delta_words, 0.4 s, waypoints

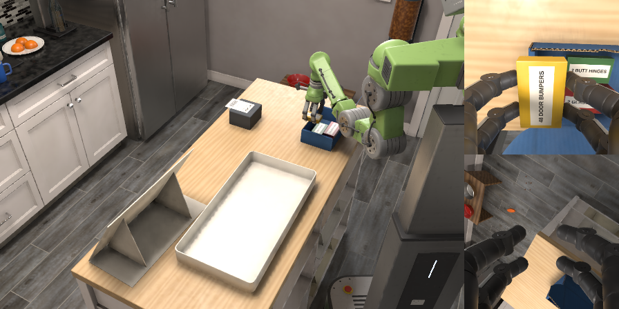R 851 934 1675, -7 91 40, 1 40 -91, 29, tips 19 -23 147, 18 23 146, -18 23 147, -18 -23 147. L 331 1114 1586, 0 100 -1, 50 1 87, 38, tips 18 27 146, 18 -28 146, -18 -27 146, -18 27 146. Base. Camera 2133, 0 64 77, 100 1 0

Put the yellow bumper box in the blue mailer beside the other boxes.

R right 1 tipaway 0 open 1i500500500m500500500r500500500 L right 98 down 13 away 45 tipaway 0 close 14t500485495i500523493m500522493r500478493 B500500500
